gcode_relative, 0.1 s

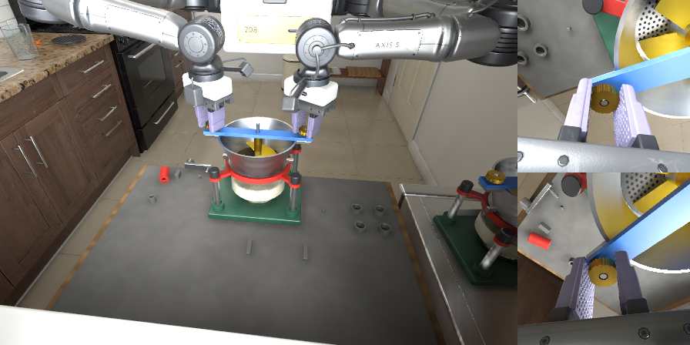R 407 -111 222, -1 0 -100, 54 84 0, 25. L 407 96 221, 0 0 -100, -54 -84 0, 25. Base. Camera 1001 64 549, -79 -9 -61, -12 99 0

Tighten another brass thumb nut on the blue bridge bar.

T1 G91 G1 X0.1 Y-0.7 Z-0.2 A0.2 B0.4 C-9.9 S0.0
T2 G91 G1 X0.0 Y-1.0 Z-0.2 A-0.1 B-0.1 C-9.7 S0.0
